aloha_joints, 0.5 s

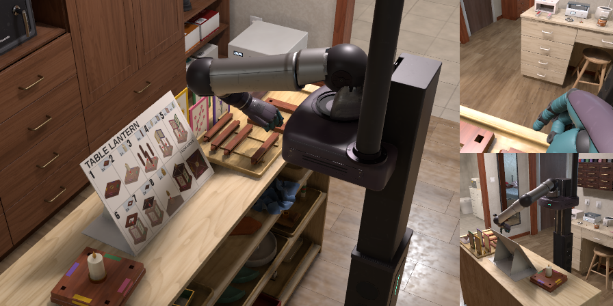R joints -13 103 -58 76 -140 -60 -26, 388 -311 955, -1 -51 -86, -100 0 1, 24, tips 15 19 124, 15 74 126, 6 43 74, -10 40 66, -21 39 60. Torso joints 981. Base. Camera -353 1294 2148, 39 -70 -60, -87 -49 0
[-0.228, 1.792, -1.011, 1.321, -2.448, -1.041, -0.449, 0.25, 0.015, 0.019, 0.124, 0.015, 0.074, 0.126, 0.006, 0.043, 0.074, -0.010, 0.040, 0.066, -0.021, 0.039, 0.060, 0.981, 0.000, 0.000, 0.000]

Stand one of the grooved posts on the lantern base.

[-0.210, 1.818, -1.009, 1.290, -2.442, -1.034, -0.437, 0.26, 0.015, 0.019, 0.124, 0.015, 0.074, 0.125, 0.006, 0.043, 0.073, -0.010, 0.040, 0.065, -0.021, 0.038, 0.059, 0.981, 0.000, 0.000, 0.000]
